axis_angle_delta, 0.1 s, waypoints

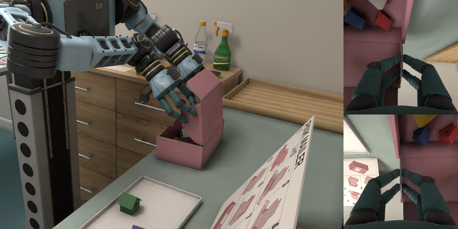R 507 -57 954, 74 7 -67, -8 100 1, 0, tips 18 -6 130, 19 6 130, -19 7 131, -19 -6 131. L 486 135 954, 73 11 -67, -16 99 -1, 0, tips 18 8 130, 19 -5 130, -19 -7 131, -19 6 129. Base. Camera 874 -834 1313, -44 81 -39, 87 49 5

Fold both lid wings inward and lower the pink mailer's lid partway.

right position: -2.5 0.0 -2.4; rotation: 0.18 -0.95 -0.25 21.5; thumb: 0.0 2.0 -1.2; index: 0.0 -2.7 -1.8; middle: 0.0 -3.1 -2.1; ring: 0.0 2.9 -1.9
left position: -2.5 -0.7 -2.4; rotation: 0.05 -0.97 0.24 21.4; thumb: 0.0 -2.0 -1.1; index: 0.0 2.6 -1.7; middle: 0.0 2.9 -1.8; ring: 0.0 -2.4 -1.5
base: 0.0 0.0 0.0
